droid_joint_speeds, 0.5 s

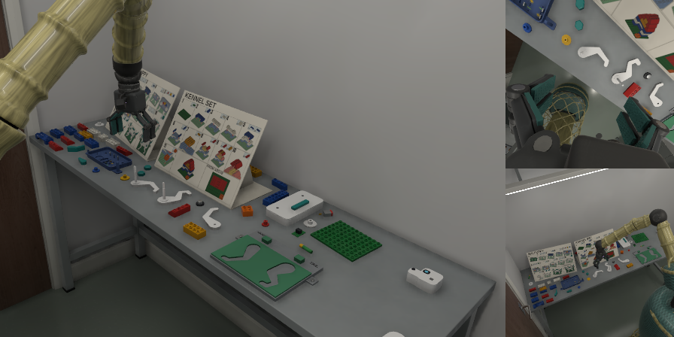R joints 135 15 32 102 -43 -51 43, 733 -70 205, -1 -1 -100, 5 -100 1, 112. Torso joints 631. Base. Camera -353 -1053 781, 80 41 -43, 47 -88 3

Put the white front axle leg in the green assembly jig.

[-0.31, -0.13, -0.03, -0.26, -0.05, 0.11, -0.06, 0.00, 0.001, 0.000, 0.000, 0.000]
